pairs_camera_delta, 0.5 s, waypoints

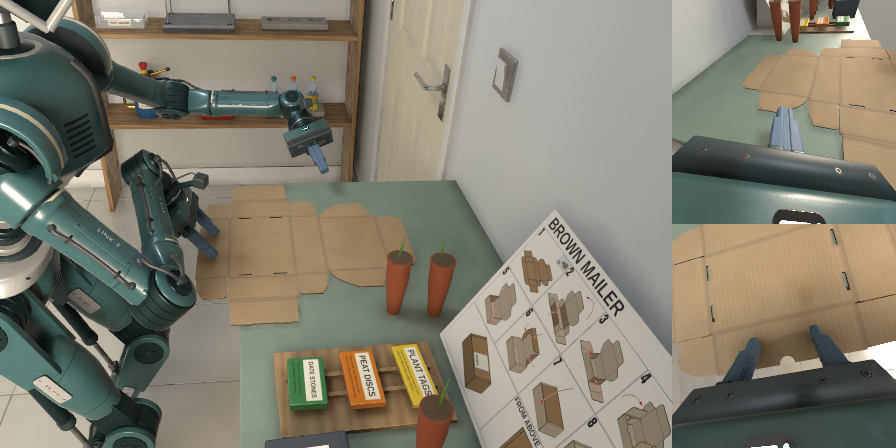R -259 35 1263, 53 66 53, 13 55 -82, 70. L -31 -134 1441, 39 80 -46, -92 38 -11, 0. Base. Camera 1609, 5 -83 -55

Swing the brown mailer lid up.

R: position x=+2 y=+18 z=+11 rotation rx=+0.0 ry=-0.2 rz=+0.1 | L: position x=+21 y=+31 z=+4 rotation rx=-12.5 ry=-8.6 rz=+11.0 | base forward=+0 left=+0 turn_left=+0.0
